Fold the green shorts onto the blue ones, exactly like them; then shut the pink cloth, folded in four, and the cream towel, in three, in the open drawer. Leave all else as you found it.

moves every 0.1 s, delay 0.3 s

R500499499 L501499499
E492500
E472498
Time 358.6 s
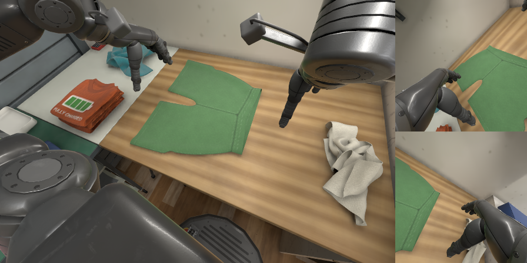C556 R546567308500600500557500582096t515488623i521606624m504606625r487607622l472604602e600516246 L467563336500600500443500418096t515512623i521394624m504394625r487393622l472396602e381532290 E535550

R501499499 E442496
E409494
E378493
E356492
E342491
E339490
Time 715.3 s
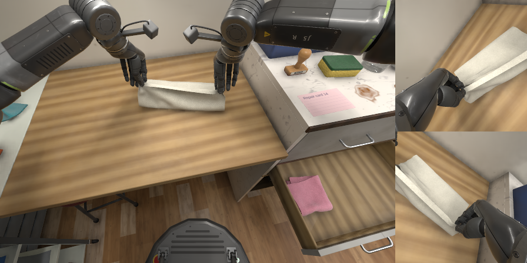C556 R519589350502596471495529596000t515540625i522551626m504549625r488547622l472549610e586526297 L456588355498596471492471405000t518450620i521441627m504454622r488452622l473450609e399550290 E500548

R501506516496500500500 L501505516496500501500t503470480
R500506516496500500500 L501506516496500500500
R501506516496500500500 L500506515496500500500
R500507514496500500500 L500507515497500500500
R501507514497500500500 L500508514497500501500
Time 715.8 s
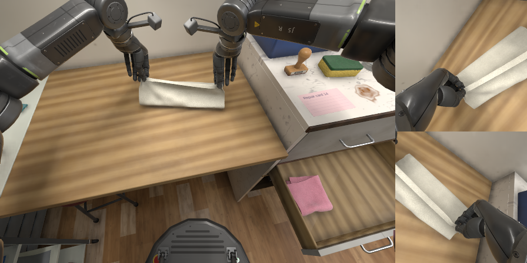C556 R519591358502593465495536593000t515540625i522551626m504549625r488547622l472549610e579529300 L456591362497593464492464407000t518450620i521441627m504454622r488452622l473450609e407550295 E500548

R500509513497500500500 L500509514497500501500
R500510513497500499500 L500511513496500501500
R500512513497500499500 L500512513496500500500
R500512512497500500500 L501513512497500500500
R501512511497500500500 L501513511497500500500
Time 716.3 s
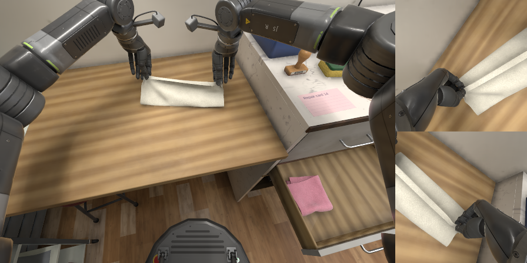C556 R519596365503591458495542591000t515540625i522551626m504549625r488547622l472549610e571534302 L456596370496591458492458410000t518449620i521441627m504454622r488452622l473450609e416550299 E500548

R501511508497500500500 L501512508
R501510506 L500510506498500501500
R500507504499500500500 L500507504
R500504502 L501504502
hold
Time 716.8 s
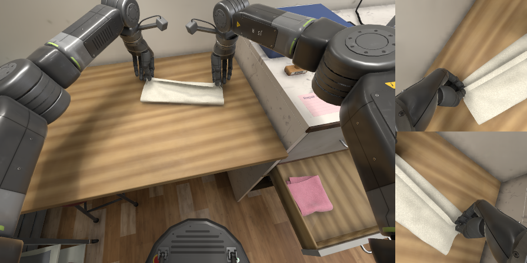C556 R519602369503589454495546589000t515541625i522551626m504549625r488547622l472549610e563540304 L456602374496589454492454412000t518449620i521441627m504454622r488452622l473450609e426551302 E500548

L500500499500500500500
hold
hold
R501499499
hold
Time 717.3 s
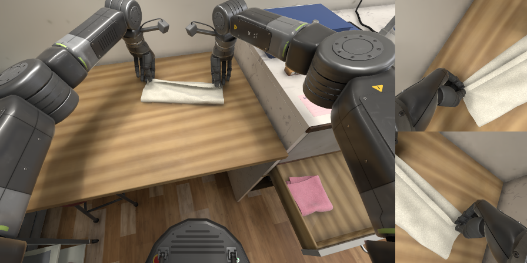C556 R519603370503589454495547588000t515541625i522551626m504549625r488547622l472549610e561541304 L456603375496588453492453412000t518449620i521441627m504454622r488452622l473450609e428551303 E500548

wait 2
Rt506541476i496476488m501490494r499502500l500502500 L500498498501500500500t502474483i498527487m500502498r499498500l499499500
R500498499502500500500t503520490i499495498m500502498r499508500l499509501 L500498498502500500500t499494495i499513494m500492501r499491500l497491501
R501498500504500500500t500493499i499512500m500512499r499518500l499519500 L500498499504500500500t497518503i500495498m500482503r499479502l499484501
R501498500506500500500t500482500i499517500m501517500r499521500l500520500 L500498500505500499500t496527505i499490499m500477504r500484500l501481500
R501498500507501500500t500477501i498519499m501518500r501514500l501514499 L500498500507500499500t497531505i500489499m500480503r501491499
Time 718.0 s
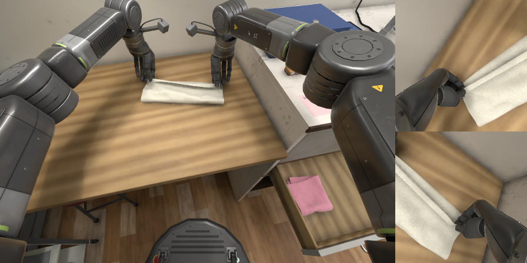C556 R519603370503589454495546589000t515541624i522552626m503550625r487550622l472552610e561541304 L456603375496589454492454412000t519449620i522440627m504453621r487449622l472447609e427552302 E500548

R500497500509500501500t500485501i499512499m500513501r501507500l501507499 L500498500509500499500t499516502i500492500m500491501r501494499l501492499
R501497501510500501500t500495500i500503499m500505501 L501498500510500499500t500505500i500498500m500498500
R501497501510500501500t500501500 L500498500510500499500t500499500
R501498501510501501500t500501500i500498500m500499500r500501500 L500497501510500499500
R501498501509500501500t500501500 L500497501510500499500e484502494
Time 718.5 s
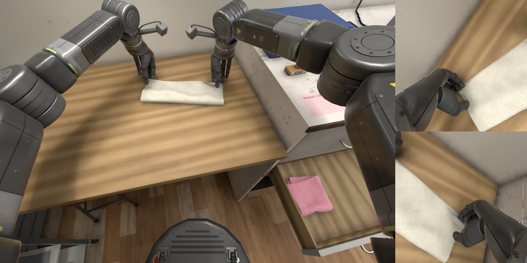C556 R519603372502594467495533594035t515522624i521572625m504571625r487570622l472573609e568538303 L456603376497594467492467406034t515478624i521429625m504429625r488430622l472427609e419554300 E500548

R500498500508500501500 L501498500509500499500
R501498500507500500500 L501498499507500500500
R500498500505500500500 L500498499505500500500
R501499500504500500500 L500498500504500500500
hold
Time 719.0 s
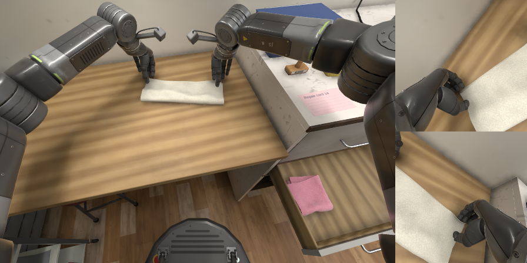C556 R519602373501598479495521598032t515523624i521570625m504571625r487571622l472573609e574536302 L456602377498598480491479403033t515477624i521430625m504429625r488429622l472427609e412555297 E500548

hold
hold
R500497498t500494500i500506500m500506500r500506500l501506500 L501497498t500505500i500494500m500495500r500494500l500495500
R499495496501499501500t500493500i500507500m500507500r500507500l501507500 L501495496501501500500t500506500i500493500m500494500r500493500l500493500
R498492494503499501500 L501492493503503499500
R498489491505498501500l500502500 L501489491504504499500t500503500
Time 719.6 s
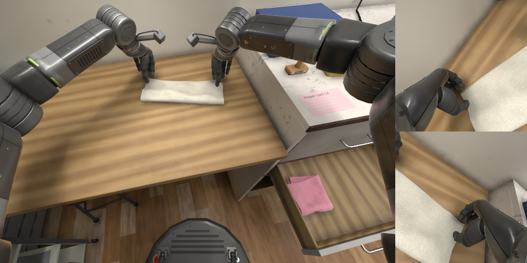C556 R519602373501598483495518598034t515522624i521572625m504572625r487572622l472574609e575535302 L456602378498598483491483402035t515478624i521428625m504428625r488428622l472426609e410555296 E500548

R497487488506497501500e511487495 L502488487506505499500m500499500
R496486485507497501500 L503487485507505499500
R496489484507497501500 L502489482507505499500
R496492483507497501500 L502492482507505499500
R496496481507498501500 L502496480507504499500
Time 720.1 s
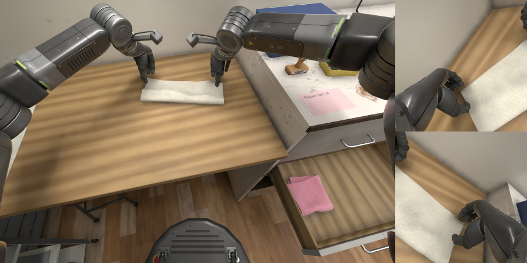C556 R517597369500600491491508599046t515516624i521577625m504577625r487578622l473580609e580530300 L456597373499600492484492402046t515483624i521423625m504423625r488422622l472420609e404555293 E500548

R495498479507499501500 L503499478507502498500
R495500477507500501500 L502500475507501498500
R495501477507500500500 L502500475507500498500e482502484
R496502479507500500500 L502501477506500499500
R497503483507500501500 L502503481506500499500
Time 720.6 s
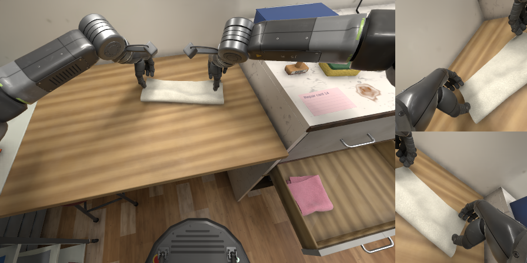C556 R515596360499600503489497599046t515516624i521577625m504577625r487578622l473580609e585527297 L457596364501600504480504402046t515483624i521423625m504423625r488422622l472420609e394557286 E500548

R498507488505500501500 L502507487505500499500
R499510492504500501500 L501510492504500499500
R499510496 L502509496
R500507497502500500500 L501508497502500500500
R500503498
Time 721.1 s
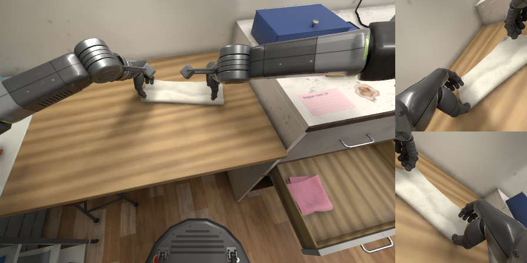C556 R513599355498599513489487599046t515516624i521577625m504577625r487578622l473580609e588529297 L458599358503599512480513403046t515483624i521423625m504423625r488422622l472420609e388559280 E500548

hold
hold
hold
hold
hold
hold
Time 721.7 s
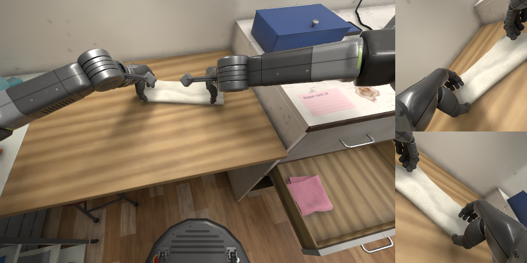C556 R513601355498599514489486598046t515516624i521577625m504577625r487578622l473580609e588530297 L458601358503599514480514403046t515483624i521423625m504423625r488422622l472420609e388561280 E500548

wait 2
R501502499 L501502499499500500500
R501508500499500500500 L501508500
R501514500498500500500 L501513500498500500500
R500515500497500500500 L501515500498500501500
R500513500 L501512500498500501500
R500508499 L501508500
R501506499 L500506499499500500500
R501505500 L500505499
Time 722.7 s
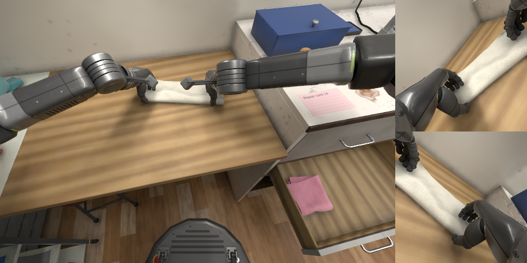C556 R513606355498599511489489599046t515516624i521577625m504577625r487578622l473580609e587533298 L458606358502599511480511403046t515484624i521423625m504423625r488422622l472420609e389563280 E500548

R501504500
R501503500500500499500 L500504500t501501500
Rt501499501 L500503499
R501502500
Lt502500501
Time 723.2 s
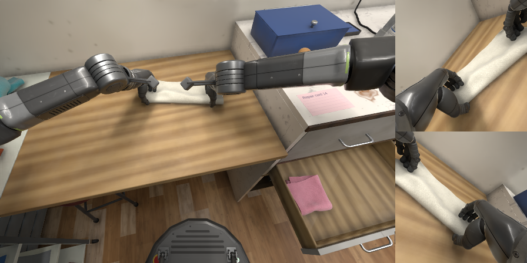C556 R513606355498599510489490599045t514517624i521577625m504577625r487578622l473580609e586533299 L458606359503599510480510403046t514483624i521422625m504423625r488422622l472420609e390563281 E500548

hold
hold
Rt500505500i500495500m500495500r500495500l500495500 L500502499t501495500i500505500m500505500r500505500l500505500
R501502500 L500502500
R501502501i500495500m500495500r500494500l500495500 L501502502i500505500m500505500r500505500l500505500
R501502503t500506500i500495500m500495500r500494500l500495500 L501502503t500495500i500505500m500505500r500506500l500505500
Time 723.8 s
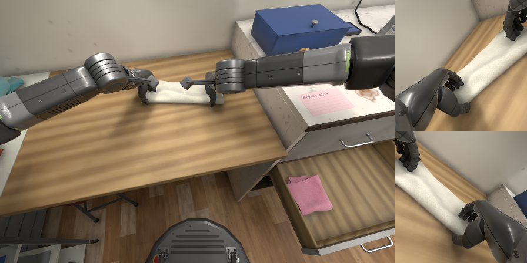C556 R513606355498600510488490599045t515516625i521576625m504576625r487577622l473578609e586533299 L458606358502600510480510403045t514483625i521423625m504424625r488423622l472421609e390563281 E500548

R501502503i500495500m500495500r500494500l500495500 L501502503i500505500m500505500r500506500l500505500
R501502503t500506500i500495500m500495500r500494500l500495500 L500502502t500495500i500505500m500505500r500506500l500505500
R501502503t500507500i500495500m500495500r500494500l500495500 L501502502t500494500i500505500m500505500r500506500l500505500
Rt500507499i500495500m500495500r500494500l500495500 L501502503t500494500i500505500m500505500r500506500l500505500
R500502503t500508499i500495500m500495500r500494500l500495500 L501502503t500493500i500506500m500505500r500506500l500505500
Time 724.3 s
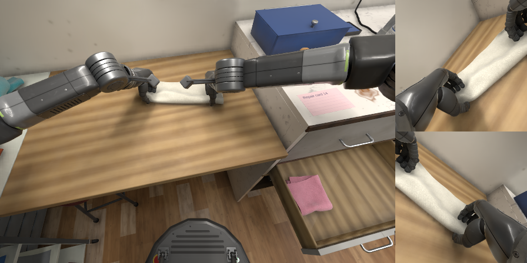C556 R513606357498600510488490599032t515520625i521567625m504567625r487566622l472569609e586533299 L458606360502600510480510403033t515480625i521432626m504433625r488434622l472430609e390563282 E500548

Rt500508500i500495500m500495500r500494500l500495500 Lt501493500i500506500m500505500r500506500l500505500
R500501503i500495500m500495500r500494500l500495500 L500501502t501492500i500506500m500505500r500506500l500505500
R501501502t501506500i500494500m500495500r500494500l500495500 L501502502t500492500i500506500m500505500r500506500l500505500
R501502503t501508499i500494500m500494500r500494499l500495500 L501502503t500492500i500507500m500505500r500506500l500505500
R501501502t500508499i500494500m500494500r500494499l500495500 L501502502t500492499i500507499m500505500r500506499l500505500
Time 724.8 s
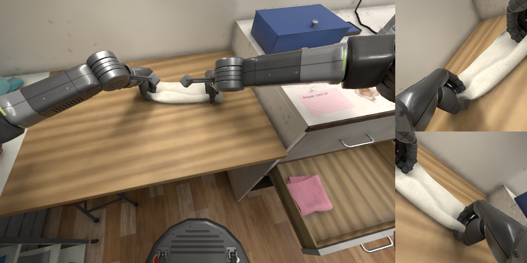C556 R512606358498600510489490599019t514527625i521560626m504560626r487558622l472562609e585533299 L459606361502599510480510403019t515474625i521439626m504440625r488442622l472438609e391563282 E500548

R500501503t500508499i500493499m500494499r500494500l500495500 L500502502t500490499i500508499m500505500r500506499l500505500
R500502503t500507499i500493499m500493499r500495500l501495500 L501502502t500490499i500507499m500506500r500505500l501506500
Rt500506500i500493499m500494500l501495500 L500502502t500495498i500508498m500506499l501506500
Rt500507500m500494500l500495500 L500502501t500495498m500507499l500505500
Rt501513496i499493497m500496498 Lt501482495i499508497m500504497
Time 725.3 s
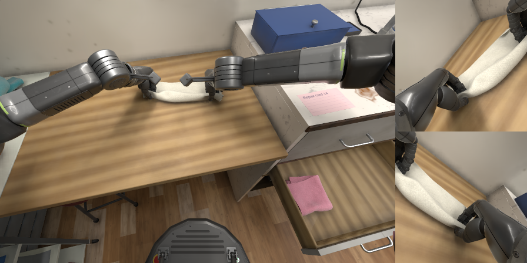C556 R512606359499599510489490599005t515533625i521553626m504552626r487549622l472554609e584534299 L459606362502599510480510403009t515470626i522446627m504446626r487451622l472446609e392563283 E500548

R501503499t503532487i498483493m501491495l500498500 Lt503464487i498515493m501507495
Rt506547475i497475487m502486492 Lt506451475i497523488m501511493
Rt507550472i497474486m502485492 L499502499t506450472i495524487m501512493
Li493523488
Li496525487m503512494
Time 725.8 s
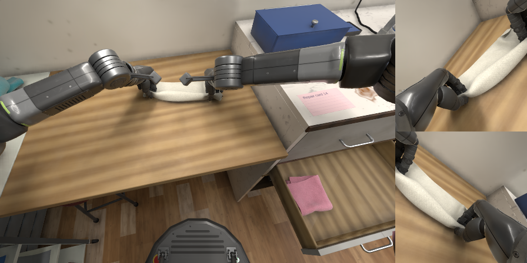C556 R512606359499599510488490599001t515533625i522549625m503550626r487547621l472549609e584534299 L459606362502599510480510403002t516467625i525451625m503449625r487452622l472451609e392563283 E500548

Li497527486
Rm503485491
Lm501513493
R502501500 L499500499i497527486
R502499499501500500500 L499498499501500500500
R502495499502500501500 L499494499502500500500
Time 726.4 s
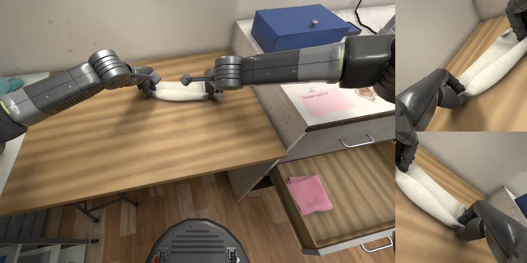C556 R512606359499599511488489599001t515535625i521550626m503550627r487547621l472549609e584534300 L459606362503599510480511403001t515465625i521448626m505449625r487452622l472451609e392563283 E500548

R502490498503500501500 L499489499503499500500t507452471i496528485m499514493
R503483498504500501500 L499482498504499500500
R503479497505500500500t506549471i496472485m502483491 L500479497505500499500m499514493
R504478497506501500500 L500478496506500499500
R504479497506500500500 L500478496506500499500
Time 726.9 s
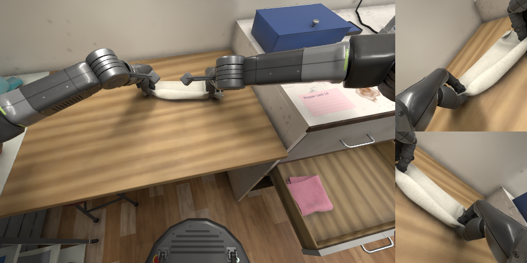C556 R513603359498599514488486598001t515535625i521550626m504551627r487547622l472549609e586532298 L459603362503599514481514403001t516465625i522448626m507449625r487452622l472451609e391562282 E500548

R504479497506500501500 L500478495506499500500t507451471
R503480496505499501500 L502479494505499499500m502515492
R504480495505499501500 L503479493505499499500
R505479493505499501500 L503479491505499499500
R505479491504499501500 L503480490504499500500
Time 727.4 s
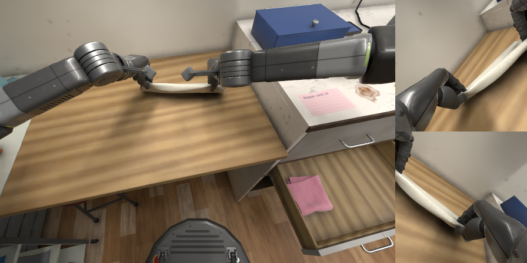C556 R514594358497597523489477597001t516535625i522550626m504551627r487547622l472549609e590528296 L459593360504597523481523404001t515464625i522448626m503448626r487452622l472451609e388560280 E500548

R505480490504500500500 L504480489504499500500
R505480490505499500500 L505480488505499499500e496493498
R505481490505499500500 L505480487505499499500
R506480489504499501500 L504481486504499499500
R506480488503499501500 L504480486
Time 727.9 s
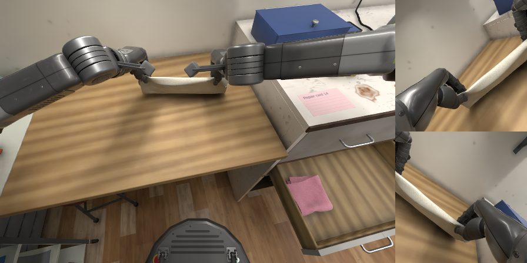C556 R516583354496595531487469594001t516535625i522550626m504551627r487547622l472549609e594524293 L461583356505595531484532407001t516464625i522448626m505448626r487452622l472451609e387558279 E500548

R506480487 L505481485502500500500
R506480487502499500500 L506480485502500500500
R507481485e508489490 L506481483502499500500
R507481484e508487489 L506481483
R507484484501500500500 L505484483501499500500
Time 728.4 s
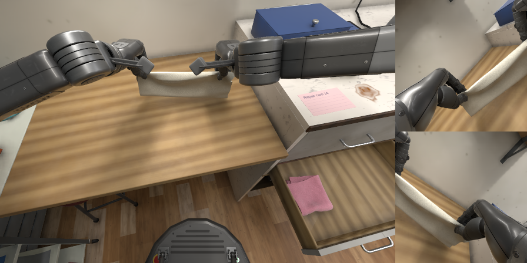C556 R518575350494594535487465593001t516535625i522550626m504551627r487547622l472549609e599521289 L463575350506594535484535408001t516464625i522448626m505448626r487452622l472451609e385555278 E500548

R506487487 L504486486
R504490490501499500500 L503491489
R503493493t506549471 L502493493
R502496496
hold
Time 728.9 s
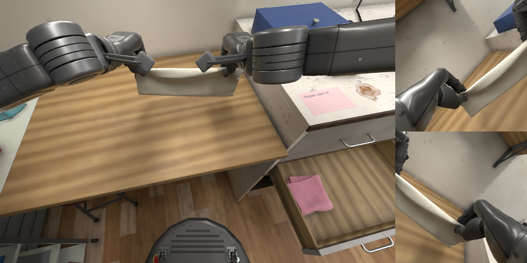C556 R520567343494593537486463592001t516535625i522550626m504551627r487547622l472549609e603516284 L465567343505593536486537408001t516464625i522448626m505448626r487452622l472451609e386552279 E500548

hold
hold
L500499499501500500500
hold
hold
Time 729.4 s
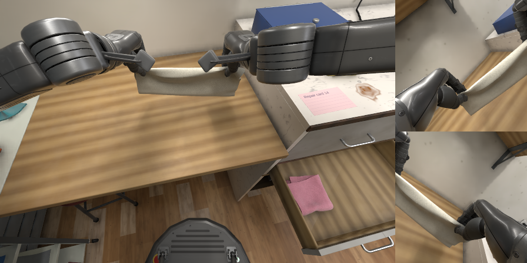C556 R521567342494593536485463592000t516535625i522550626m504551627r487547622l472549609e603516283 L465567342505593536486537408001t516464625i522448626m505448626r487452622l472451609e386552279 E500548

hold
hold
hold
hold
hold
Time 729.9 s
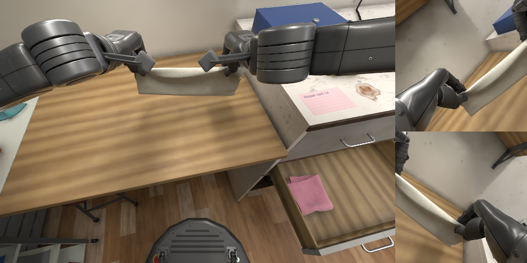C556 R521567343494593537485463592000t516535625i522550626m504551627r487547622l472549609e603516283 L465567342505593537486537408001t516464625i522448626m505448626r487452622l472451609e386552279 E500548

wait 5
R501497497 L500498498
R502496495 L501496496499500500500
R504492491 L504492492
R505490488499500500500 L506489488499500500500
R507486484498500500500 L508487483499500500500e504488504
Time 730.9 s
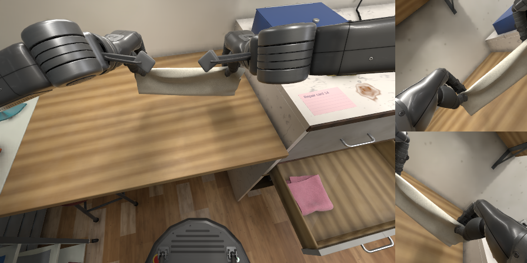C556 R521566342494593537485463592000t516535625i522550626m504551627r487547622l472549609e604515283 L466566342505593536486537408001t516464625i522448626m505448626r487452622l472451609e386552279 E500548

R509484481498500500500 L509485480498500500500e504487505
R509483479498500500500 L510483479
R509483478498500500500 L511483479498500501500
R509483479498500499500 L511483479498500501500
R509483479498500499500 L511483479
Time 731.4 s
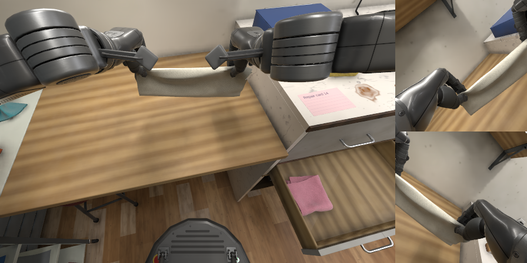C556 R524561335494594534486465593000t516535625i522550626m504551627r487547622l472549609e608512278 L469561335506594534486535407001t516464625i522448626m505448626r487452622l472451609e388547282 E500548

R508484482498500499500 L509484481498500500500
R506487484498500500500 L508487484
R504491489 L505491489
R503493492499500500500 L504494492499500500500
hold
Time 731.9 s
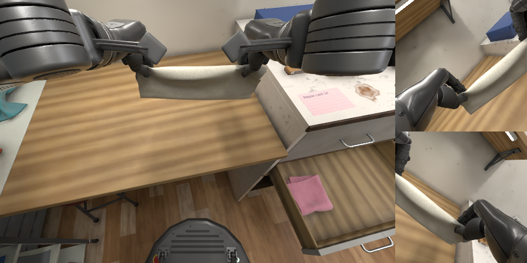C556 R528554326495595532485468594001t516535625i522550626m504551627r487547622l472549609e612509272 L473554326505595532486532406001t515464625i522448626m505448626r487452622l472451609e392542286 E500548

hold
hold
hold
hold
hold
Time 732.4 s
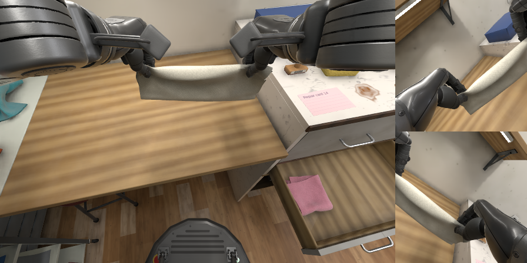C556 R529552324495595531485469594001t516535625i522550626m504551627r487547622l472549609e613509270 L475553324505595531486531406001t515464625i522448626m505448626r487452622l472451609e394541287 E500548

L499499499
hold
hold
hold
hold
